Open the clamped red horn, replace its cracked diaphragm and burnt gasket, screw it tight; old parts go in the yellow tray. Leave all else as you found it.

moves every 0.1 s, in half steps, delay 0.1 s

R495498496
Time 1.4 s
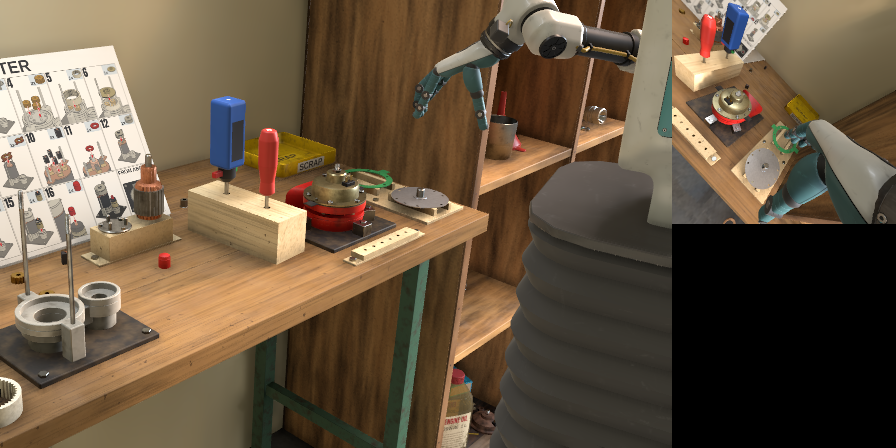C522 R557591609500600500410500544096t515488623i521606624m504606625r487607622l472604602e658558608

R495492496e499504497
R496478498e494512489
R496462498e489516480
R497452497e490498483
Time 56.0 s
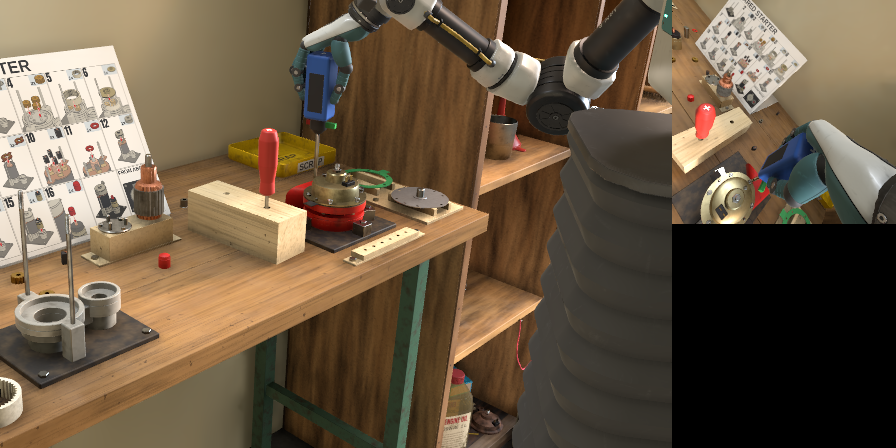C522 R500582598497600496405499531036t518521624i521572625m504572625r487568621l472569609e595572582

R489490471
R489496458
R492498452
R499500456
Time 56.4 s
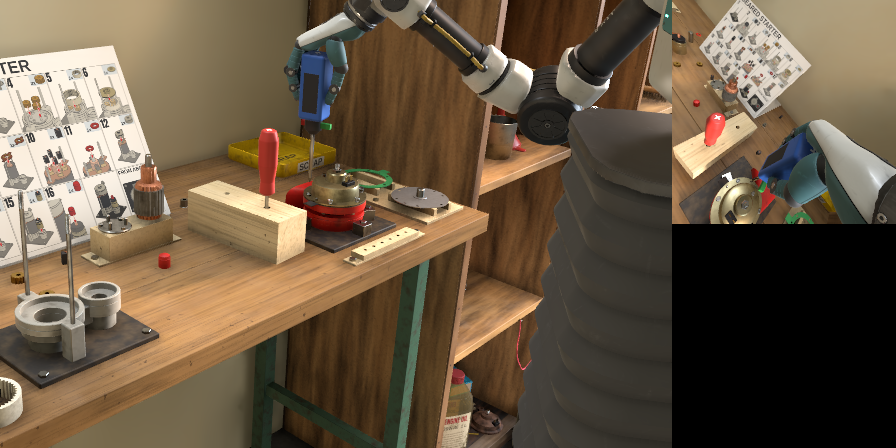C522 R498582592497600497405498531036t518521624i521572625m504572625r487568621l472569609e590574576

R504498469
R506498484
hold
hold
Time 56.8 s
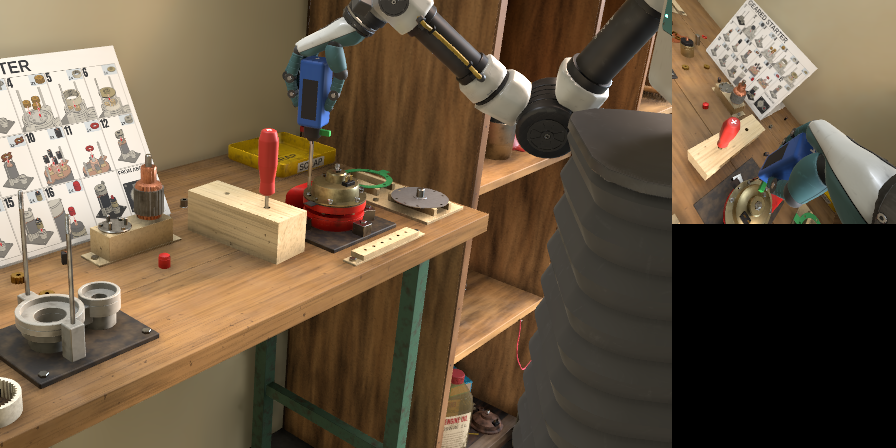C522 R498582586497600497405498531036t518521624i521572625m504572625r487568621l472569609e588578569

hold
R501496496
R501500496
R500506497
R501512499
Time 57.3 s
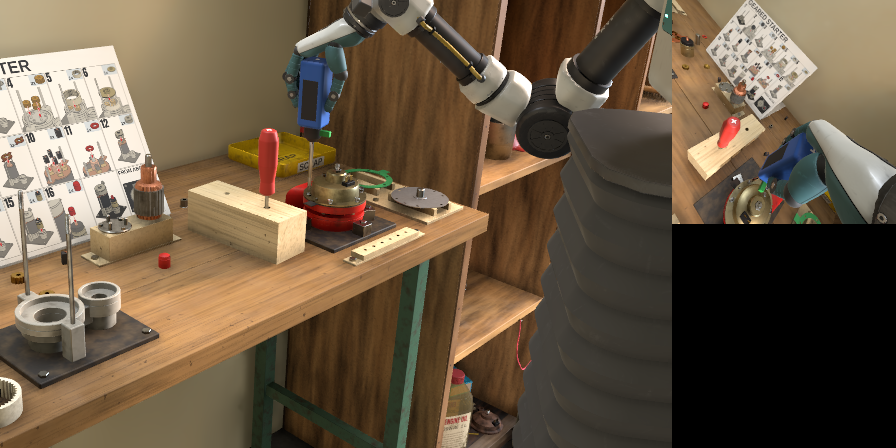C522 R498583586497600497405498531036t518521624i521572625m504572625r487568621l472569609e589578568

R501518499
R503520497
R503522497
R501520499
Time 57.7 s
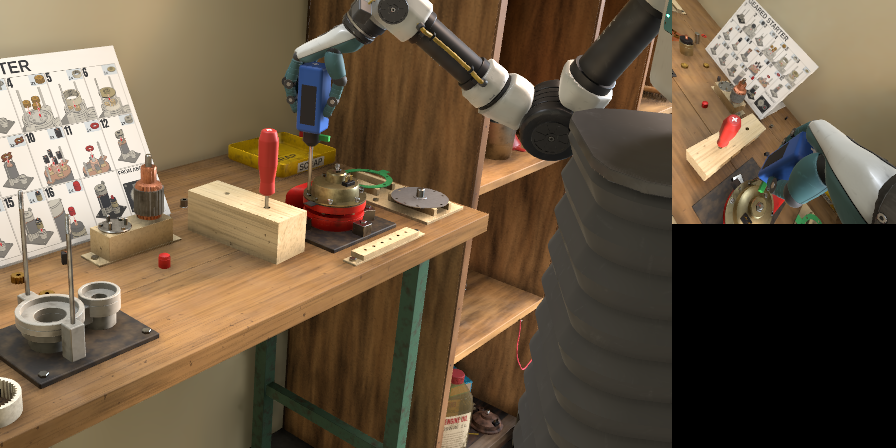C522 R498585586496600497405497531035t519521624i521572625m504572625r487567621l472569609e590578568

R500518500
hold
R500518497
hold
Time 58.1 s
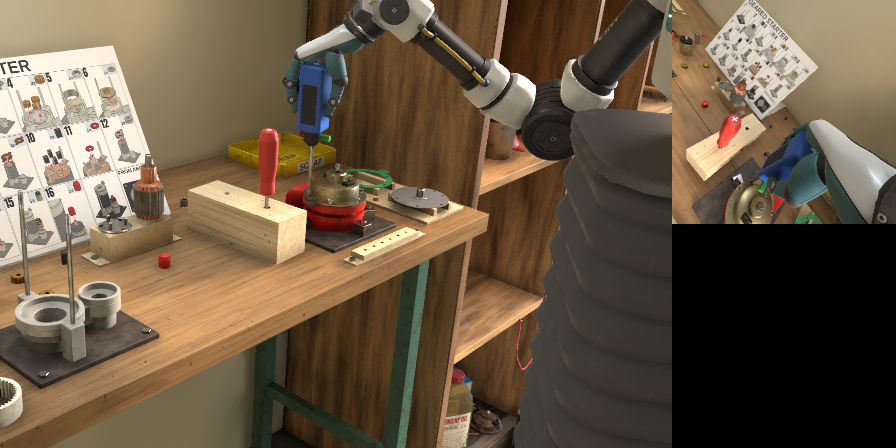C522 R498585587496600497405497531035t519521624i521572625m504572625r487567621l472569609e590578568

hold
hold
hold
hold
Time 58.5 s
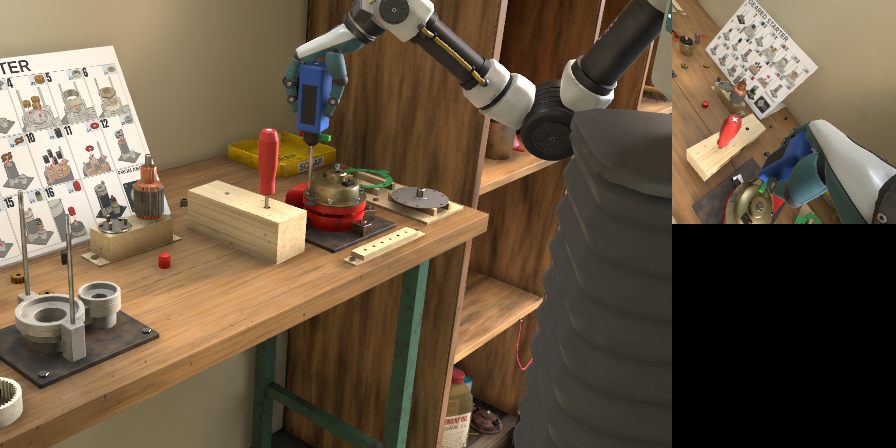C522 R498585586496600497405497531035t519521624i521572625m504572625r487567621l472569609e590578568

hold
hold
hold
hold
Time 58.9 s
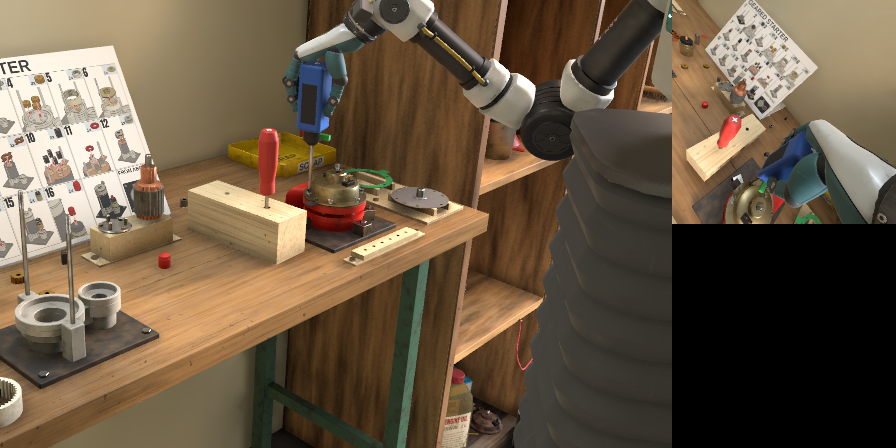C522 R498584586496600497405497531035t519521624i521572625m504571625r487567621l472569609e590578568

hold
hold
hold
hold
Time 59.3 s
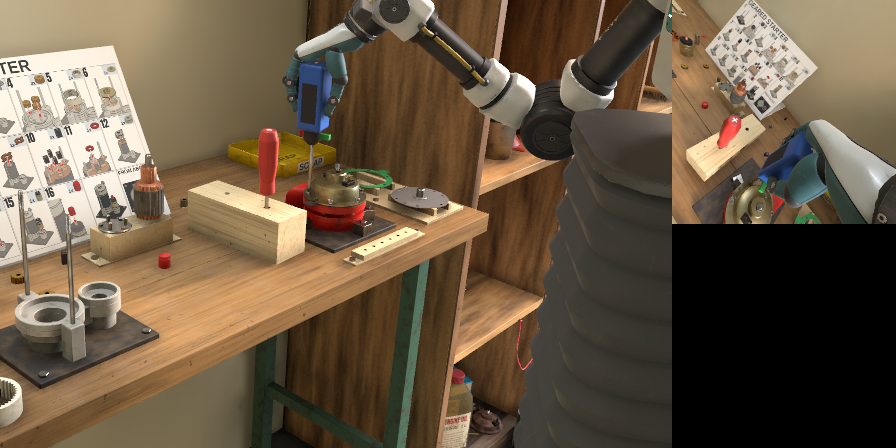C522 R498584586496600497405497531035t519521624i521572625m504571625r487567621l472569609e590578568

hold
R501520499
R501516499
hold
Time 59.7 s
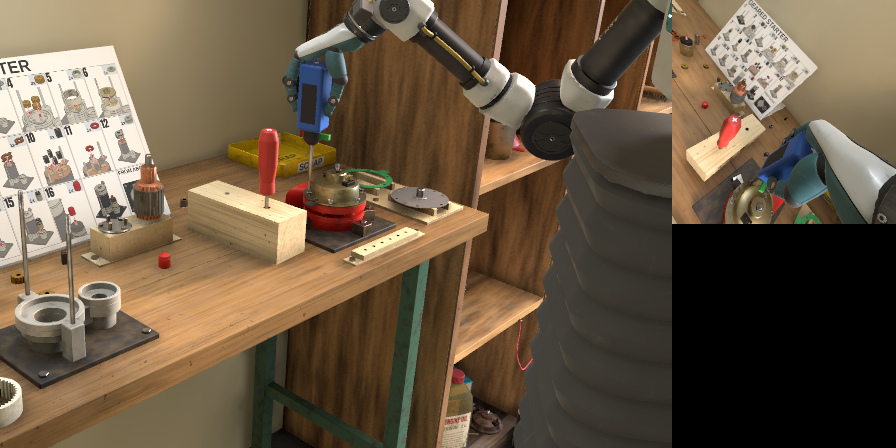C522 R498584586496600497405497531035t519521624i521572625m504571625r487567621l472569609e590578568

R500514497
hold
hold
R501512499
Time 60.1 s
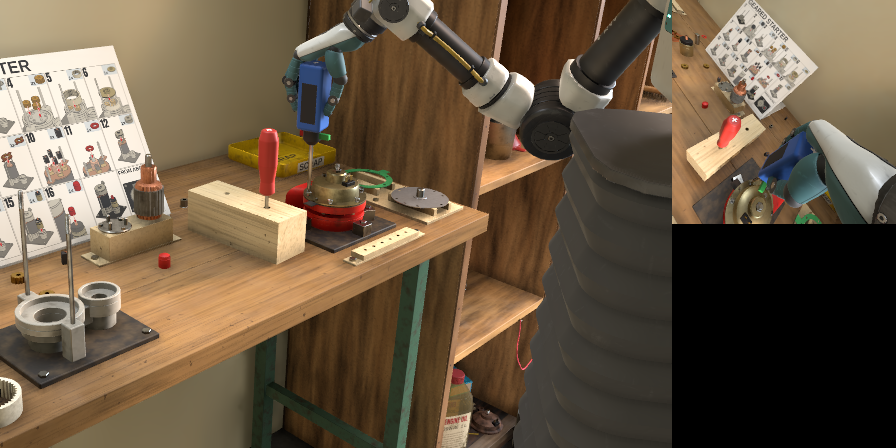C522 R498584586496600497405497531035t519521624i521572625m504571625r487567621l472569609e589578568

hold
hold
hold
hold
